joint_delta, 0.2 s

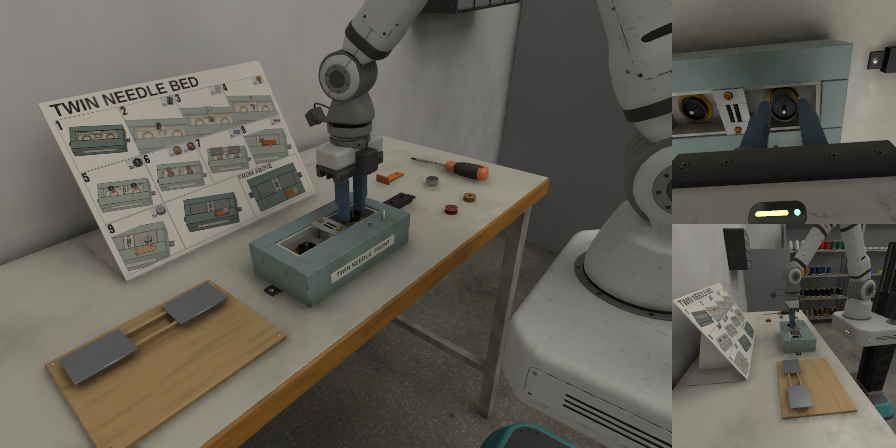R joints -14 21 122 0 37 17, 477 106 868, 0 0 -100, -6 -100 0, 29. Torso joints 436. Base. Camera 38 640 1229, 58 -65 -49, -76 -65 -4

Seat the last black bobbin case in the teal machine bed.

R498509502499488503471
